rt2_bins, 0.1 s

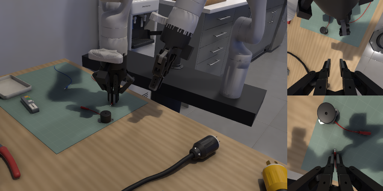R 587 90 25, 0 0 -100, 31 -95 0, 5. L 569 225 114, 33 -15 -93, -93 -20 -30, 24. Camera 1126 511 418, -75 -44 -49, -54 84 7

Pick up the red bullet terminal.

0 128 127 129 128 128 132 255 128 128 128 128 128 128 184
